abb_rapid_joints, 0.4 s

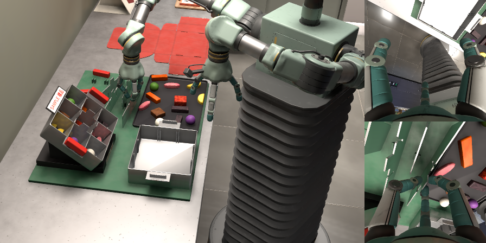R joints -25 107 -2 110 -102 69 64, 353 -507 84, 0 0 -100, -48 88 0, 14, tips 0 -15 146, 13 8 147, -13 7 147. L joints 110 4 -84 85 -113 122 -49, 449 -57 321, 0 0 -100, 0 -100 0, 142, tips 0 82 147, 71 -41 147, -71 -41 147. Torso joints 414. Base. Camera 1588 746 1259, -63 -51 -59, -65 76 4
T_ROB_R: MoveAbsJ [-25.1,107.4,-1.7,109.8,-102.1,68.8,64.1], vmax, fine, tool0;
T_ROB_R: g_MoveTo 14.2;
T_ROB_R: Set_thumb [0.0,-15.3,146.4];
T_ROB_R: Set_index [13.0,7.7,146.9];
T_ROB_R: Set_middle [-13.0,7.3,146.9];
T_ROB_L: MoveAbsJ [110.1,4.2,-84.2,84.7,-112.9,122.3,-49.2], vmax, fine, tool0;
T_ROB_L: g_MoveTo 142.1;
T_ROB_L: Set_thumb [0.0,82.0,146.6];
T_ROB_L: Set_index [71.1,-41.1,146.5];
T_ROB_L: Set_middle [-71.1,-41.0,146.5];
Set_torso [413.6];
Set_base [0.0,0.0,0.0];

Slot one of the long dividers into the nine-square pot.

T_ROB_R: g_MoveTo 0.0;
T_ROB_R: Set_thumb [0.0,-10.2,146.4];
T_ROB_R: Set_index [5.3,3.0,146.0];
T_ROB_R: Set_middle [-5.4,2.8,146.1];
Set_base [0.1,0.1,0.0];
